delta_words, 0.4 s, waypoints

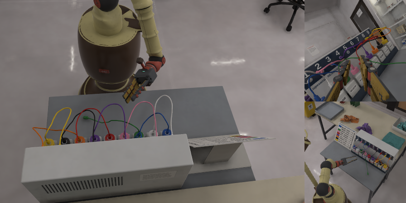R -15 1006 714, -44 -8 -90, -78 54 33, 27. Base. Camera 1904, 7 82 57, 100 -8 0

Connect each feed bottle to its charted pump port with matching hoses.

R left 53 up 16 away 25 tipnear 15 cw 27 tipright 23 B500500500
